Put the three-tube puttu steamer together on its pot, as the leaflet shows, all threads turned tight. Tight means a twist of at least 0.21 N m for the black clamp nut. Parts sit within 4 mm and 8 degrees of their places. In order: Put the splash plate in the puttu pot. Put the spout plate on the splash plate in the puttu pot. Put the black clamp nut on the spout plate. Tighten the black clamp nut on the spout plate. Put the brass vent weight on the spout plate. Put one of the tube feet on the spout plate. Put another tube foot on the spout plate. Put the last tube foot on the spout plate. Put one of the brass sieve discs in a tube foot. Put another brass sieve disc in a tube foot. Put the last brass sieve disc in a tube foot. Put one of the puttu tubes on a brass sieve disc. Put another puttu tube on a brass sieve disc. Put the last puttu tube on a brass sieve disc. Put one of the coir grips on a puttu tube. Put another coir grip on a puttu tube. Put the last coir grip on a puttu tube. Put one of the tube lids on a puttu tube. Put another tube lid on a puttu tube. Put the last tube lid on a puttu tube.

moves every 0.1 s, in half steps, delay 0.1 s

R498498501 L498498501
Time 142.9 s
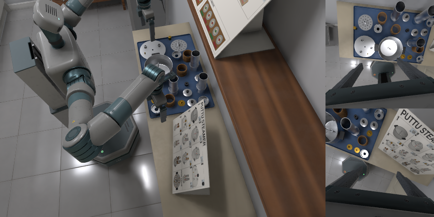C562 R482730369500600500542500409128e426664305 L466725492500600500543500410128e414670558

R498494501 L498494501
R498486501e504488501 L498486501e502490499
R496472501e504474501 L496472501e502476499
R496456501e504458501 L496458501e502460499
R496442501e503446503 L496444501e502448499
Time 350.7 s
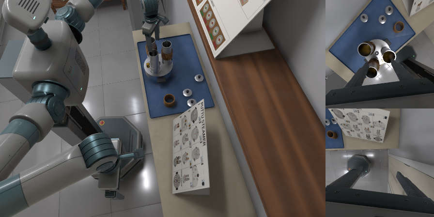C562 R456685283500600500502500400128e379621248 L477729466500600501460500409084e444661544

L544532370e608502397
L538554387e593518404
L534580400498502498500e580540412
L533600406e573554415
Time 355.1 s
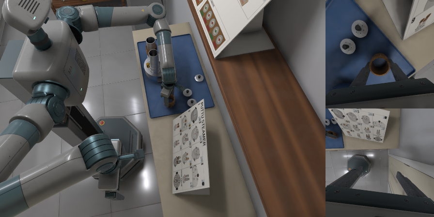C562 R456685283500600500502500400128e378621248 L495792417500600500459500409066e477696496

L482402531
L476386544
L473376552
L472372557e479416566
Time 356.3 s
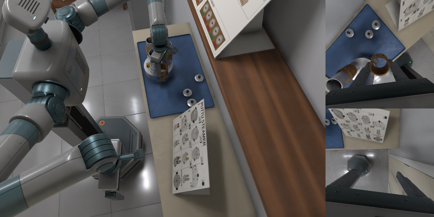C562 R456685283500600500502500400128e378621248 L485738439501600500459500409066e465661523

L464404572
L459428581e434466572
L456448585e430478573
L457470583500500500500e431492569
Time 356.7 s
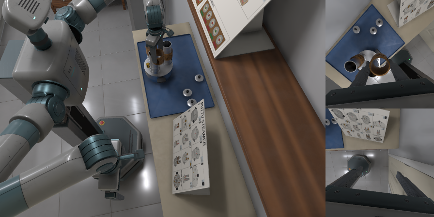C562 R456685283500600500502500400128e378621248 L479723450500600500459500409066e455655533

L464490572e440504559
L473508550
L484522531
L492526513
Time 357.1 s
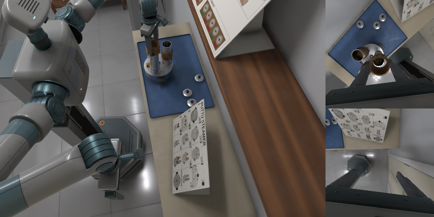C562 R456685283500600500502500400128e378621248 L474721459501600499459500409066e447655540

L497522507
hold
hold
hold
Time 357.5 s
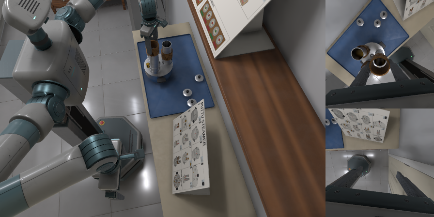C562 R456685283500600500502500400128e378621248 L474725461500600500459500409066e446658542

L496500501
hold
hold
hold
hold
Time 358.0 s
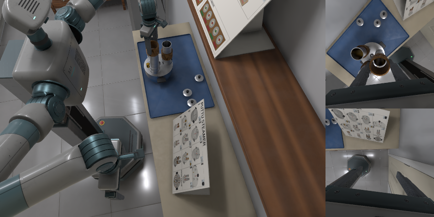C562 R456685283500600500502500400128e378621248 L474725461500600500459500409066e446658542

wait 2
L498502500
L498506500
L498510500
L496510501
L496510501
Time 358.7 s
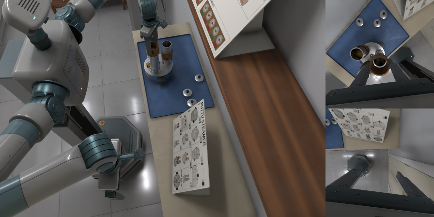C562 R456685283500600500502500400128e378621248 L474727461500600500459500409066e447659542

L496510501
L498510502
L498510502
L498508502
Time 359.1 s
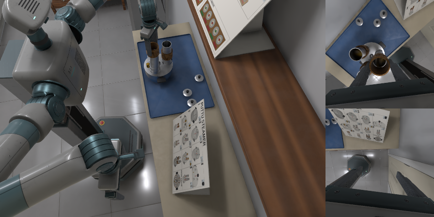C562 R456685283500600500502500400128e378621248 L474728461500600500459500409066e447660542

hold
hold
hold
hold
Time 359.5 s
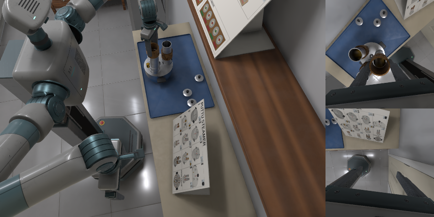C562 R456685283500600500502500400128e378621248 L474729461500600500459500409066e447660542

L496526501
L496556501
L496586503502500502500e512544498
L498600502e512548498
L498596502500500500500
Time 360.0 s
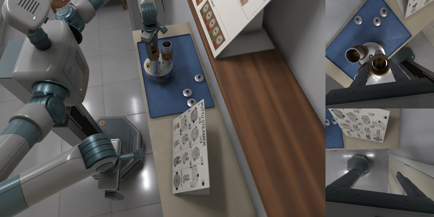C562 R456685283500600500502500400128e378621248 L474736461500600500459500409066e448664542

L496582501
L496562501
L496544501
hold
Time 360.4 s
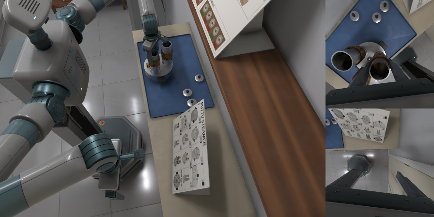C562 R456685283500600500502500400128e378621248 L474751461500600500459500409066e449672541

L498512500
hold
hold
hold
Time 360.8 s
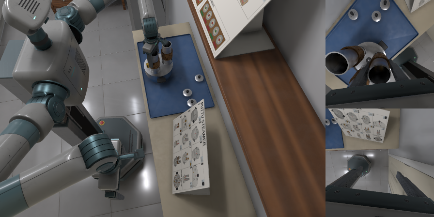C562 R456685283500600500502500400128e378621248 L473753461500600500459500409066e449673541

L498498502500500500518
hold
hold
hold
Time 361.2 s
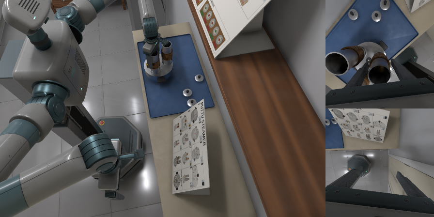C562 R456685283500600500502500400128e378621248 L474753461500600500459500409084e449673541

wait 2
L498474500
L498448500
L498412500
L496390501e494438499
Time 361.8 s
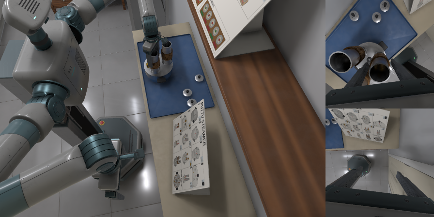C562 R456685283500600500502500400128e378621248 L474747461500600500459500409084e449670542

L501386496e497434494
L509400491
L527438476
L545478463
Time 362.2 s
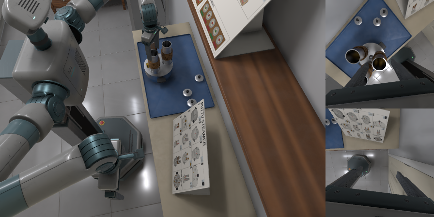C562 R456685283500600500502500400128e378621248 L474732460500600500459500409084e448662541

L567522446
L580554436
L587574429
L588584427e573542417
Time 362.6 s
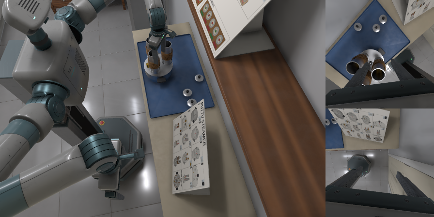C562 R456685283500600500502500400128e378621248 L485735452499600500459500409084e456662533

L586588427
L588588427
L589588429
L589590429
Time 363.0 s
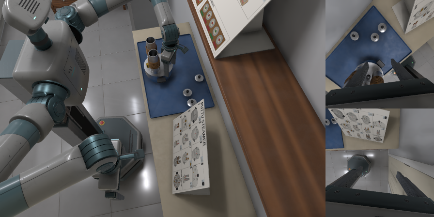C562 R456685283500600500502500400128e378621248 L501750439499600500459500409084e470671517

L589590429
L589590429
L589588429
L587588429
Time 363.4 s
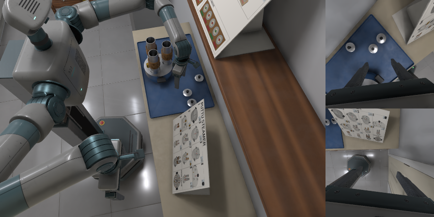C562 R456685283500600500502500400128e378621248 L515764428499600500459500409084e477680502

L581582434
L574578441
L560570453
L544566467
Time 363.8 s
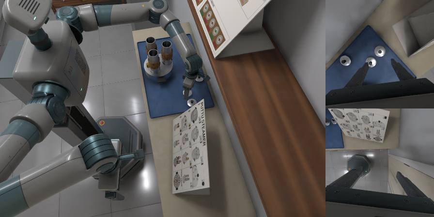C562 R456685283500600500502500400128e378621248 L527777418499600500459500409084e482688486

L528556482
L513548492
L506534497
L500524500
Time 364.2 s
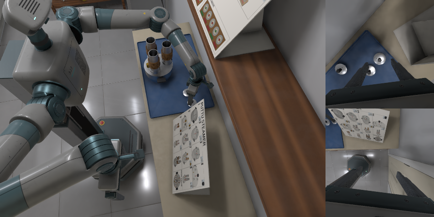C562 R456685283500600500502500400128e378621248 L531785415499600500459500409084e482694481

hold
hold
L498500502
hold
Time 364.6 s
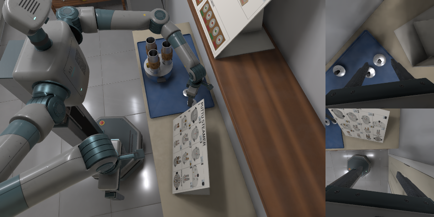C562 R456685283500600500502500400128e378621248 L531787415500600500459500409084e482695480

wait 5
L497518505500500500460
L497536505500500500460
L497546505500500500460
L498540502500500498488
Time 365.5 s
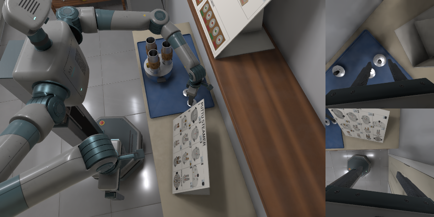C562 R456685283500600500502500400128e378621248 L531790415500600500459500409037e481697479

L498526502
hold
hold
hold
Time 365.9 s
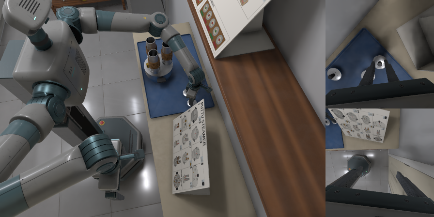C562 R456685283500600500502500400128e378621248 L531795415500600500459500409035e481699479

hold
L498498500500500500473
hold
hold
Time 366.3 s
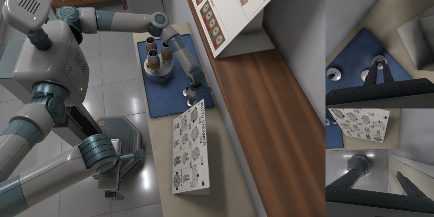C562 R456685283500600500502500400128e378621248 L531795415500600500459501409017e481699479

hold
hold
L496498503
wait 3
L495478505498500502500
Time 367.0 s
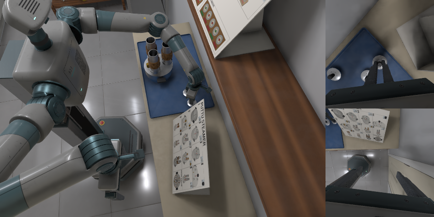C562 R456685283500600500502500400128e378621248 L531795415500600500459501409016e481699479

L489456510
L475428522
L458412534e498442559
L442400547e491430580
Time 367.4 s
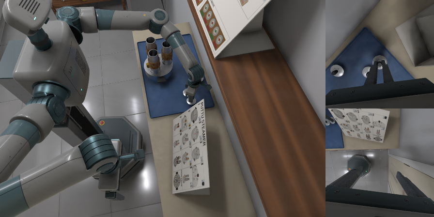C562 R456685283500600500502500400128e378621248 L528787417500600500459500409016e481694485

L431396556
L426394561
L424392561
L424392561
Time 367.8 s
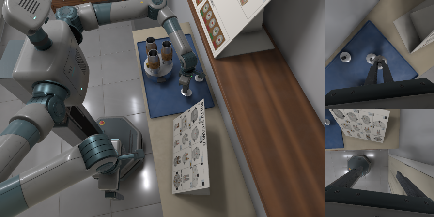C562 R456685283500600500502500400128e378621248 L519773425501600499459500409016e479685496

L422392562
L422392564
L422392564
L422392564
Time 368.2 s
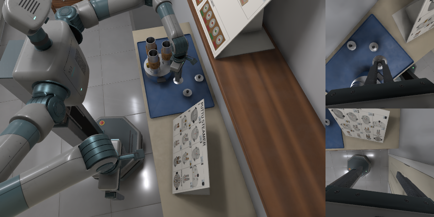C562 R456685283500600500502500400128e378621248 L506754435500600499459500409016e472673513

L422392564
L422392564e449436568
L422392564
L420396564
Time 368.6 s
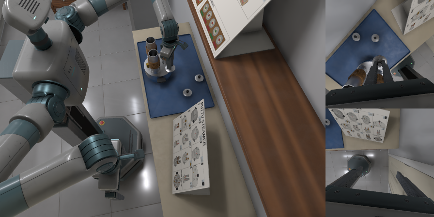C562 R456685283500600500502500400128e378621248 L495737445500600499459500409016e464663524

L419404566
L417422567
L419440566
L426464561
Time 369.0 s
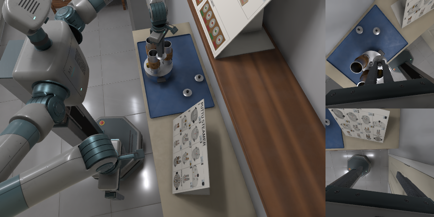C562 R456685283500600500502500400128e378621248 L482724454500600499459500409016e454657535

L437484552
L455506537e464502533
L473520522
L486524512
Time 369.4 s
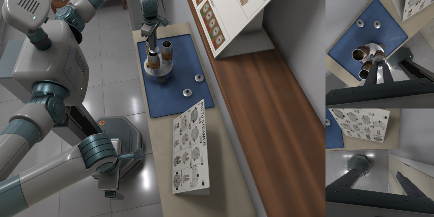C562 R456685283500600500502500400128e378621248 L474724461500600500459499409016e447657541

L493522505
hold
hold
hold
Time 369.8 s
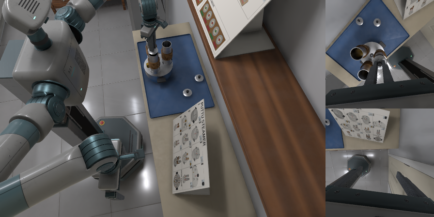C562 R456685283500600500502500400128e378621248 L474727461499600500459499409016e446659542

hold
L498500500
L500502500
L500506498500500498500
L498508500
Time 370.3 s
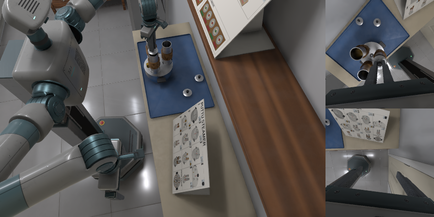C562 R456685283500600500502500400128e378621248 L474727461499600500459499409016e446659542

L498510500
L496512503
L496512501
L496514501
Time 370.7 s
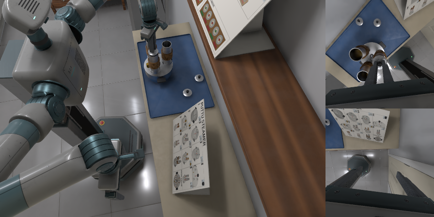C562 R456685283500600500502500400128e378621248 L474729461500600500459500409016e447660542

L498512500
hold
hold
L498500502
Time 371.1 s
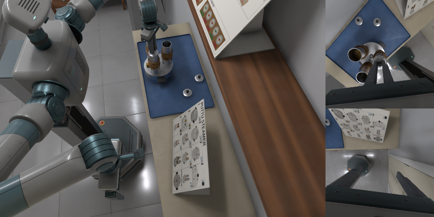C562 R456685283500600500502500400128e378621248 L474731461500600500459500409016e447661542

hold
hold
L496500501500500500518
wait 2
L498498502
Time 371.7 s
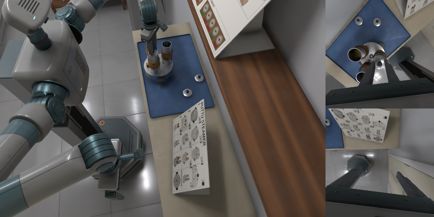C562 R456685283500600500502500400128e378621248 L474731461500600500459500409034e447661542

hold
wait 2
L498478500
L502458498
L515454492
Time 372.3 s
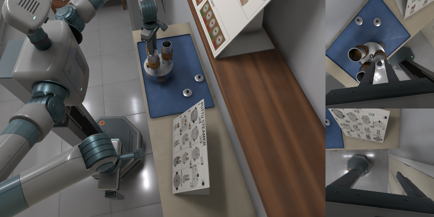C562 R456685283500600500502500400128e378621248 L474728461500600500459500409034e447660542

L530470484
L552508470e541500462
L571542461e555512448
L583572456e562534442
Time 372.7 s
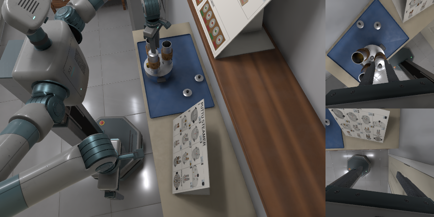C562 R456685283500600500502500400128e378621248 L479726458500600500459500409034e449658539

L586590453e564544438
L584598455
L581602456
L579604456
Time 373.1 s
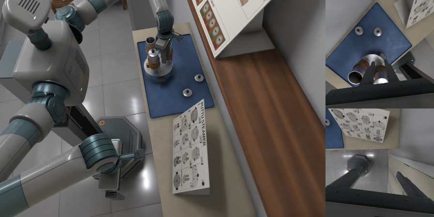C562 R456685283500600500502500400128e378621248 L494742450499600500459500409034e461666528

L581604456
L583604456
L583604456
L581604456
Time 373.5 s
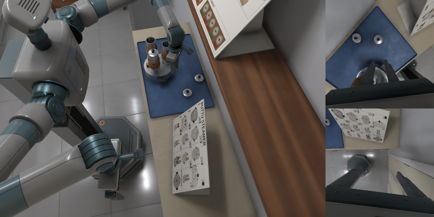C562 R456685283500600500502500400128e378621248 L507758443499600500459500409034e469676518

L579602458
L573596461
L566588464
L553580472e523544438
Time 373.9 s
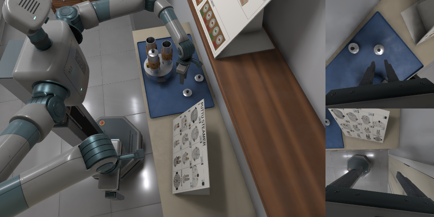C562 R456685283500600500502500400128e378621248 L519773437499600500459499409034e475685506

L540572480e517538449
L525560488e511534462
L513548494
L504536499
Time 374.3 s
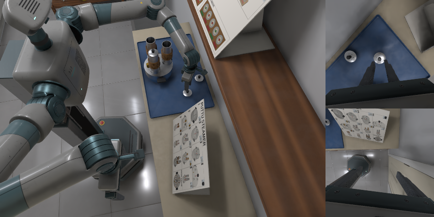C562 R456685283500600500502500400128e378621248 L525784434499600500459500409034e477691500

L500524502
hold
hold
hold
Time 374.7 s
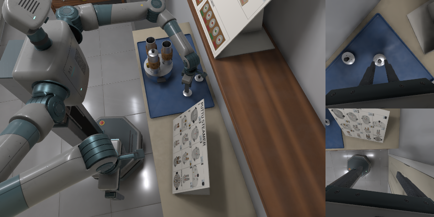C562 R456685283500600500502500400128e378621248 L525787434500600500459500409034e477692499

hold
L496520503
L496540503502498500500
L496550503
L498542502
